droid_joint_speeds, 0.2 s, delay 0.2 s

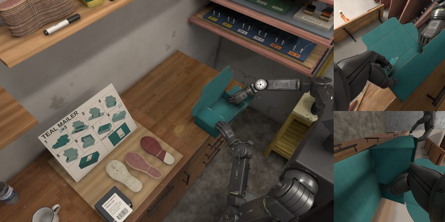R joints 40 68 -61 93 120 -29 -119, 544 -297 936, 71 4 -71, -5 100 0, 0, tips 13 33 103, 17 44 105, 3 43 105, -10 42 102, -23 41 91. L joints 14 20 -55 121 -27 -49 52, 459 -53 992, 58 -33 -75, -69 29 -66, 32, tips 13 -17 104, 17 -63 106, 3 -62 105, -11 -62 102, -23 -64 92. Torso joints 802. Base. Camera 221 696 2082, 39 -47 -79, -76 -65 1

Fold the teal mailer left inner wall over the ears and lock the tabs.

[0.00, 0.00, 0.00, 0.00, 0.00, 0.00, 0.00, 1.00, -0.001, 0.006, -0.002, 0.000, 0.000, 0.000, 0.000, 0.000, 0.000, 0.000, 0.000, 0.000, 0.000, 0.000, 0.000, 0.00, 0.00, 0.00, 0.00, 0.00, 0.00, 0.00, 0.63, 0.000, 0.000, 0.000, 0.000, 0.000, 0.000, 0.000, 0.000, 0.000, 0.000, 0.000, 0.000, 0.000, 0.000, 0.000, 0.000, 0.000, 0.000, 0.00]
